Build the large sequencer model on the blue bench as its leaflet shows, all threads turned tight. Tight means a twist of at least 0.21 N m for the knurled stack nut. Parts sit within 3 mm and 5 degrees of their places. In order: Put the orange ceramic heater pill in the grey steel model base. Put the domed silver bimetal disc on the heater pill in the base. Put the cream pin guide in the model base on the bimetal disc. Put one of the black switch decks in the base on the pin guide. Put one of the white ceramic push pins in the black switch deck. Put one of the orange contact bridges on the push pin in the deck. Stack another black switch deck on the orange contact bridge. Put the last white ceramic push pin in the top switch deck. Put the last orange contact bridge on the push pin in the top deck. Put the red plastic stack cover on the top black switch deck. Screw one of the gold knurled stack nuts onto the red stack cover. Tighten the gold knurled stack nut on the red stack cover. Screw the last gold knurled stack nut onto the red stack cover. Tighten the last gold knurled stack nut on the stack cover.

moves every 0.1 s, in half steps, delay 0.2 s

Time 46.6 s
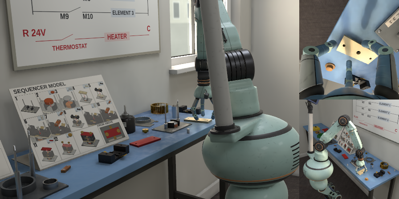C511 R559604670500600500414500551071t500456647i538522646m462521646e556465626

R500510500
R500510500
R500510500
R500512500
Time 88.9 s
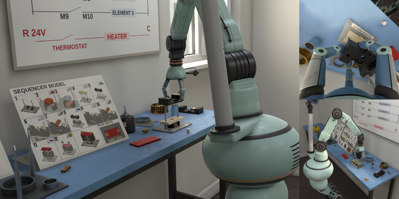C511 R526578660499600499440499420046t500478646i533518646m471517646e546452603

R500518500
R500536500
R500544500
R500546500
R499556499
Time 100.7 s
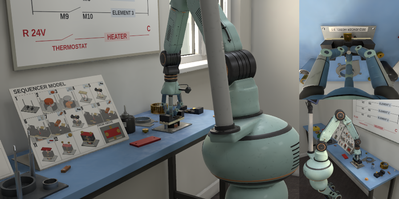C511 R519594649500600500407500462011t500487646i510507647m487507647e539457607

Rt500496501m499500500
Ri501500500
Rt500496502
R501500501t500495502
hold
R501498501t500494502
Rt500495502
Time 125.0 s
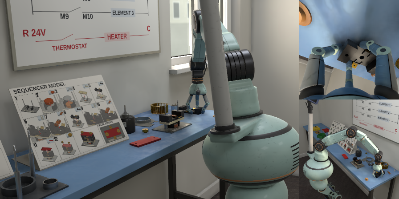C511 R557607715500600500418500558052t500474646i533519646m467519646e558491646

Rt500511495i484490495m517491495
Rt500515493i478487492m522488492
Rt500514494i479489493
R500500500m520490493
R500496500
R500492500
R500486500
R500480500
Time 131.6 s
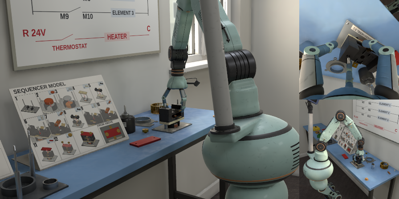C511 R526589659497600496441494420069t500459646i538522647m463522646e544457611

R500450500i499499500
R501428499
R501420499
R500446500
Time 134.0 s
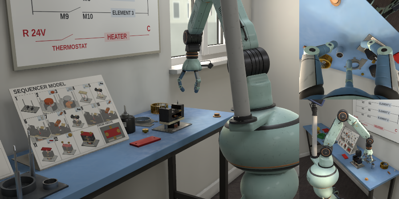C511 R549573689497600495441494420066t500459646i536521647m464521646e572451633

B501466500
B501469500
B500471500
B500474500
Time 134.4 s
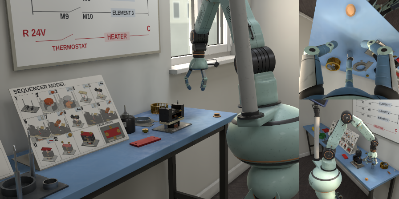C511 R558573701497600495441494420066t500459646i536521647m464521646e581451645

B500477500
B500481500
B500486500
B500490500
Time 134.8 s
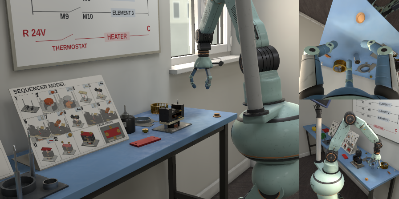C511 R565573710497600495441494420066t500459646i536521647m464521646e587451653

B500495500
hold
hold
R482500516500510500500t500504500i496498500m504497500
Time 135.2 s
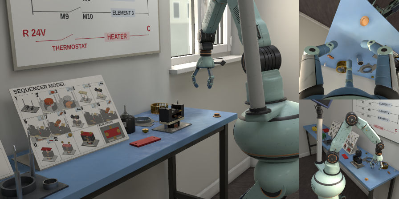C511 R567573713496600495441494420066t500459646i536521647m464521646e589451655

R464504538499524501500t500511500i490494500m510494500
R451512552497538503500t500511500i490494500m510494500
R444520557497548503500t500511500i489494500m510494500
R445524555499552504500t500511500i489494500m510494500
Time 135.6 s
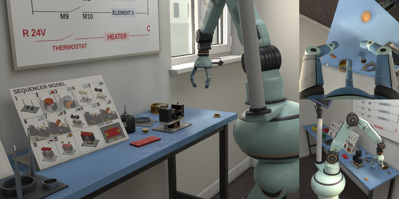C511 R562573718496600495431493428052t500466646i530517647m470517647e586454661

R449524551499554504500t500504499i495497498m505497498
R453522547499554504500t500503500i496498500m503498500
R455522545500556506500t500503499i495497498m505497498
R455522545500556506500t500510497i488493495m512493495
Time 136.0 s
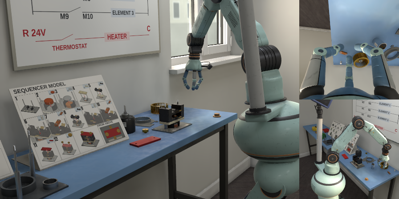C511 R550578730492600496409491460030t500476646i520511646m480512646e580463670

R456522544500554506500t500501500i498499500m502499500
R456524544503554506500t500505499i494496498m506497498
R455524545503556506500t500499501i502501502m498501502
R453524547500554506500t500498502i505503503m496502503
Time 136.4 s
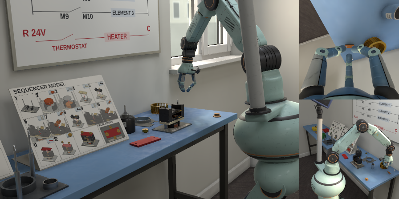C511 R540583740488599499401488500017t500482645i513508644m486508644e576470677

R451528550502554504500t500496502i506504503m495503503
R446534554503554506500
R446534554504548504500
R455532545503536503500
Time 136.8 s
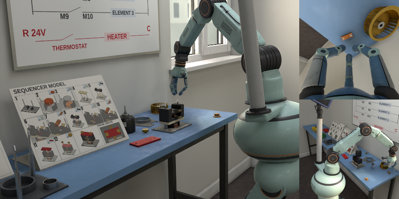C511 R529589750486599506410485540023t500480647i517510647m483510647e570480683

R466532534503522503500
R475524523
R479514516501500499500
R486506509
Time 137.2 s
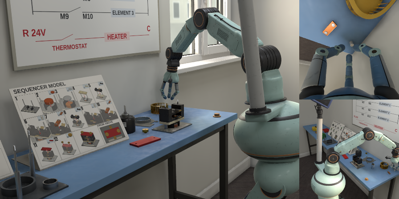C511 R520596759486598511422483560025t500479647i518511647m483510647e565491688

R494502503
hold
hold
R499516499499500499500
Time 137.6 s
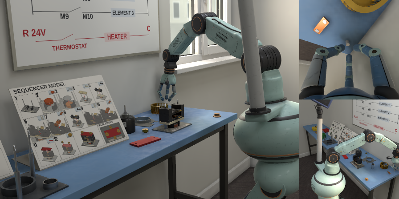C511 R518598761487599511421483559025t500479647i518511647m483510647e564493688

R497532494496500496500
R497534494
R499528499
R500516500
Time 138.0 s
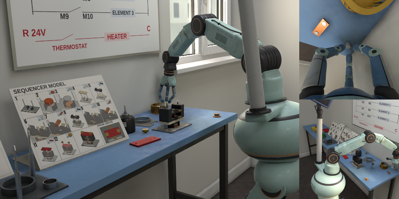C511 R517602760489599509421486560025t500479647i518511647m483510647e563497689

hold
hold
Rt500505500i495497500m504497500
hold
Rt500505500i495497500m505497500
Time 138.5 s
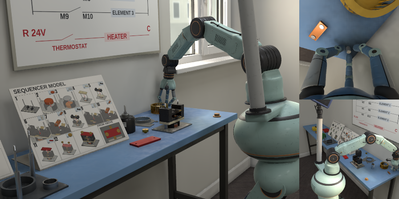C511 R517605760489599509421486560024t500480647i518511647m483510647e563498690

Rt500505500i495497500m505497500
Rt500505500i495497500m505498500
Rt500505500i495497500m505497500
Rt500501499i498498498m502499498
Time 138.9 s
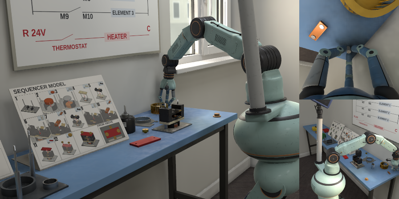C511 R517605760489599509421486560011t500486647i511507647m488507647e563498690

Rt500504498i494496496m507496496
Rt500507496i491494494m510494494
Ri491495495m509495495
hold
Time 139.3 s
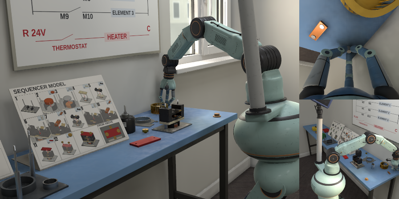C511 R517605760489599509421486560008t500487647i510506647m490506647e563498690

hold
R500498500
R500494500m508495496
R500488500
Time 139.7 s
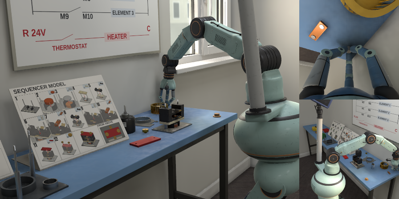C511 R517605760489599509421486560007t500488647i510506647m490506647e563498690

R500486500501500501500
R500482500
R501478499501500501500
R503478500501500501500
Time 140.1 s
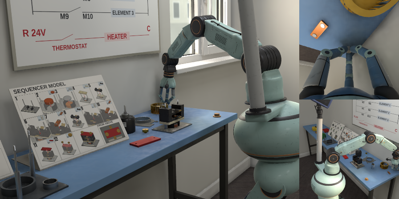C511 R517602760488599510421485560007t500488647i510506647m490506647e563496689

R503480500503500503500
R508482494
R517484485500502503500
R513478466499498501500
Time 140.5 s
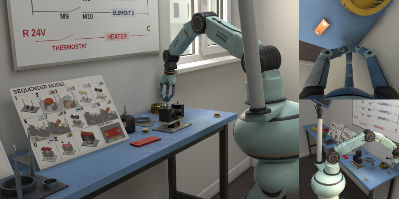C511 R518597760486598511421482559007t500488647i510506647m490506647e564492687

R505470442500492500500
R499466414499484499500
R498466394499476499500
R499466384499470499500
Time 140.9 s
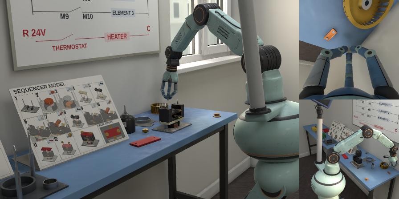C511 R520590744485598510417482553007t500488647i510506647m490506647e566480680

R501466383499468499500
R499466381497466497500i492496496m507494496
R498468380497462497500
R498470377497460497500
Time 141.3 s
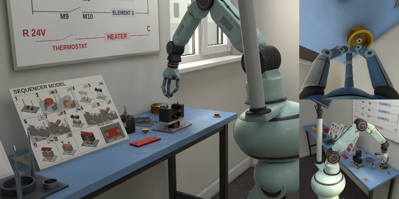C511 R520584722484598507408482534007t500488647i510506647m490506647e569464665

R499470378497460497500
R499470381499460499500
R498470380499460499500
R499472378497462497500
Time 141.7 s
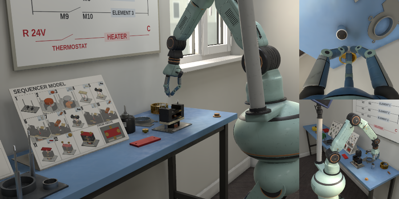C511 R520577696484599502402484506007t500488647i510506647m489505647e574454650

R498476380497464497500
R498482377499464499500
R498496380499468499500
R498518391499474499500
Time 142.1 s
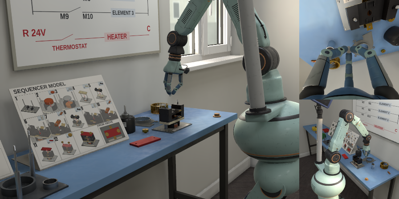C511 R520572669485599498403485479007t500488647i510506647m489505647e580447637

R499538414497480497500
R498546449497486500500
R496544477497492500500i493495496m508495495
R498526493
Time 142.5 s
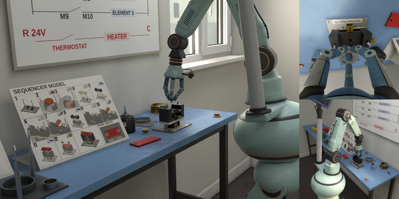C511 R520579651486599496408486464007t500488647i509506647m489505647e578447634

R499508499
hold
hold
R497500500503500494500
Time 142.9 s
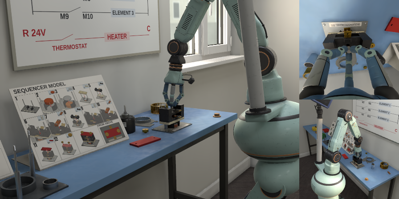C511 R520582650487599495408486463007t500488647i510506647m490505646e575448635

R496500499504500490500
R494500497504500487500
R496500499504500487500
R497500500504500493500
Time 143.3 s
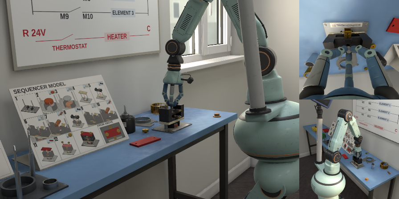C511 R520582650493600497408492463007t500488647i510506647m490505646e573449635

R497500500503500497500
hold
hold
R501502501
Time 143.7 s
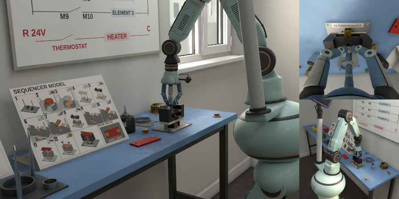C511 R519582650497600499407496462007t500488647i510506647m490505646e572450635

R503504500
R504508498
R503510500
R501512501
R500512500
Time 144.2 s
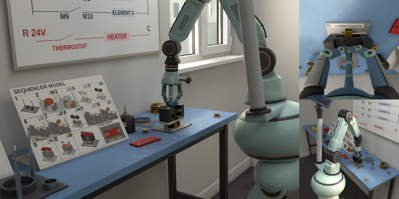C511 R520583650497600499407496462007t500488647i510506647m490505646e571450635

R500510500
R500510500
R500510500
R500508500
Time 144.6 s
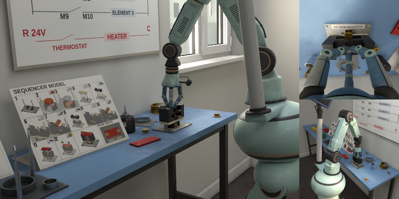C511 R520586650496600499407496462007t500488647i510506647m490505646e569451636

hold
R500500500
hold
hold
hold
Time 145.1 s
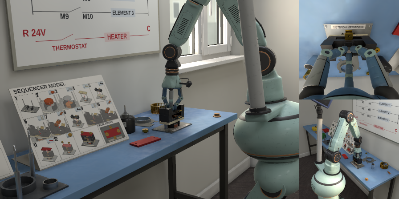C511 R520587650497600499407496462007t500488646i510506647m490505646e569452636

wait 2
Rt500506497i495496497m506496497
Rt500502499i498499499m502498499
Rt500499500i501500500m499500500
Rt500497500i502501500m497501500
Rt500495500i504502500m496502500
hold
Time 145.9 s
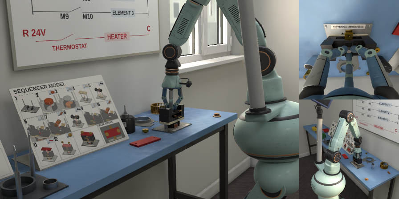C511 R520587650497600499407496462010t500487646i511507647m488506647e569452636

hold
Rt500496501
Rt500496501m498501500
hold
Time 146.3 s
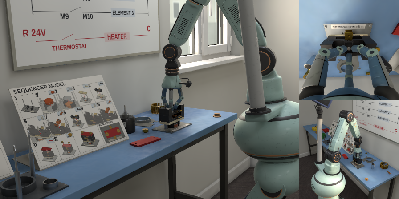C511 R520587650496600499407496462016t500484645i514508647m486507646e569452636

R501500499t500496502
R501498499t500496502
Rt500496502
hold
hold
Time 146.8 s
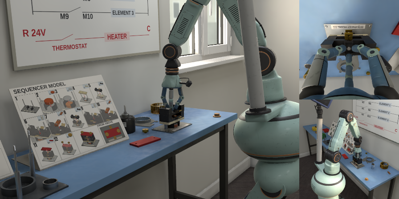C511 R520586650497600499407496462019t500481647i514508647m484508646e569451636

R500486500t500494500i505503500m496502500
R500470500t500493500m496503500
R500458500t500497499
R502452504t500501499
R502452518500498500500
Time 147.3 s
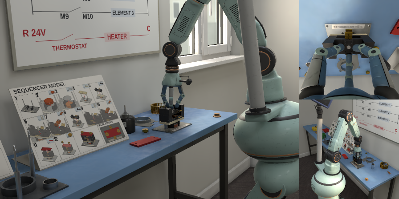C511 R520582650496600499407496462029t500475647i518511647m481510646e573449634

R505458538500496500500
R511474568501494499500t500501500
R514490593501494499500
R514506604500492497500
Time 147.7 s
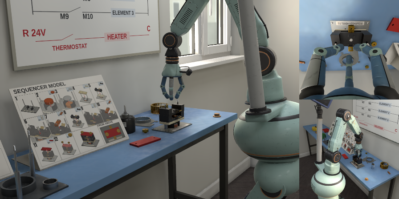C511 R521572656496600499408496461029t500477646i519511647m481511646e579447634

R516514611500490497500
R516520611501488499500
R517524610503488500500
R519528608504488498500
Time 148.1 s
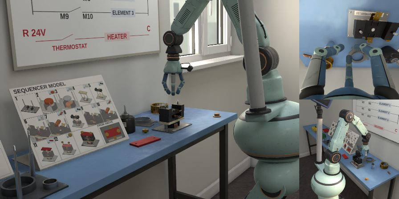C511 R524574679498600498411497455029t500477646i519511647m480511646e575451644

R516530608503488497500
R516530608501488499500
R517530607503488500500
R517530607504488498500
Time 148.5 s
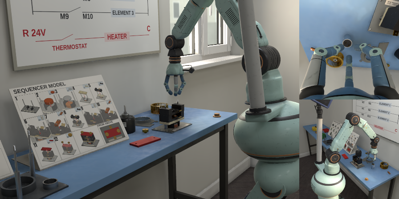C511 R528580702499600498416498446029t500477646i519511647m480511646e571459658

R516532608504488498500
R515538607503490500500
R516542606503490500500
R513544594503492500500
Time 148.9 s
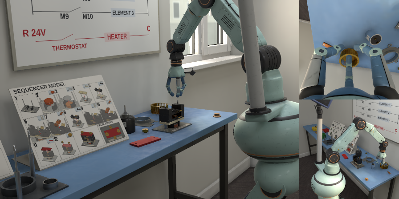C511 R531586726499600499421499439029t500477646i519511647m480511646e569470672

R512548580501494499500
R507546556503496500500
R504542534
R502524513503498500500
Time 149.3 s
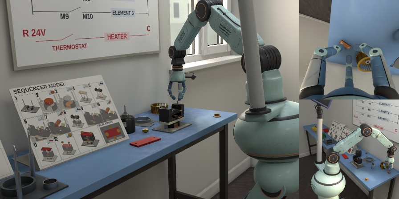C511 R534596745500600499424499435029t500477646i519511647m480511646e568484684

hold
hold
R500502500500502500500
R500506500500506500500
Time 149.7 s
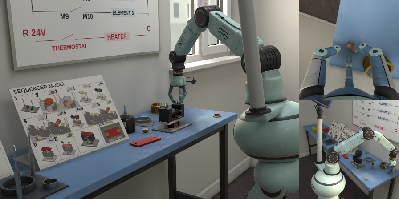C511 R534600748500600500425500434029t500477646i519511647m480511646e568486686

R499508499500510500500
R499510499500514500500
R499510499500516500500
R500510500500512500500
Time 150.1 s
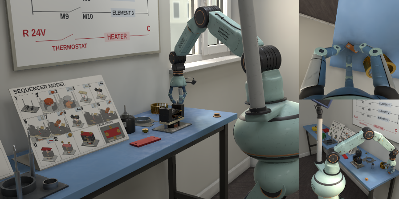C511 R534601747500600500421500438029t500477646i519511647m480511646e567487686

R501510499500508500500
R501510499
R500510500500502500500
R500512500
